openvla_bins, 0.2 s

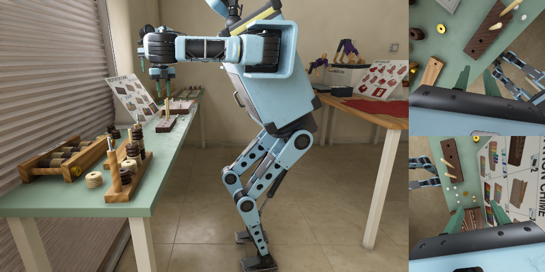R -312 -377 1302, 5 99 12, -100 4 2, 60. L -190 -197 1078, 4 95 32, 92 -16 35, 32. Base. Camera 1109, -5 -95 -32

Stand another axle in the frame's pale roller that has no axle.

128 128 128 128 128 128 138 128 128 128 128 128 128 73 128 104 133
